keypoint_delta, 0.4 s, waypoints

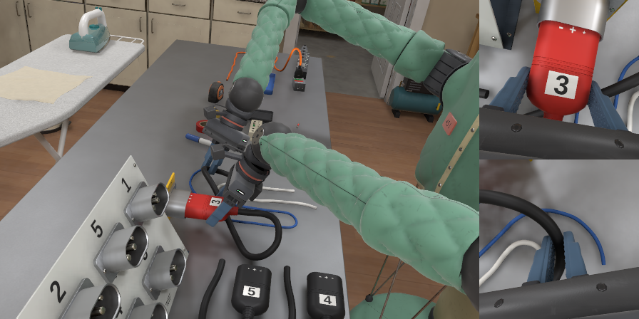R -23 600 971, -38 87 -32, -76 -9 64, 14. L 3 591 784, -50 87 5, 13 2 99, 70. Camera 652, 5 50 86, 100 -9 0

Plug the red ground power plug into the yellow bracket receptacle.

R497501501490498508510500491 L492501501497500489499499509
